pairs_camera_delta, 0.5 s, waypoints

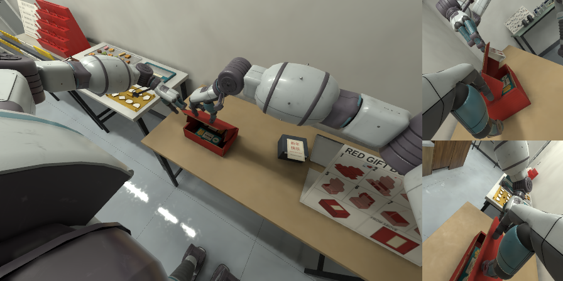R -32 -104 678, 3 53 85, -86 -42 29, 35, tips 21 19 153, 21 96 154, 8 54 93. L -163 -156 853, 40 57 71, -80 -17 58, 31, tips 21 -20 153, 23 -89 154, 8 -54 93. Base. Camera 721, 0 -58 -82

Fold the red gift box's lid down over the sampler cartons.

R: position x=-10 y=+39 z=+21 rotation rx=-1.0 ry=-0.6 rz=+0.7 grip=+1 index index_x=+0 index_y=+1 index_z=+0 middle middle_x=+0 middle_y=+0 middle_z=+0 | L: position x=+70 y=-93 z=+41 rotation rx=-1.9 ry=-11.3 rz=+11.6 grip=+3 index index_x=-1 index_y=-7 index_z=+0 middle middle_x=+0 middle_y=+0 middle_z=+0 | base forward=+0 left=+0 turn_left=+0.0
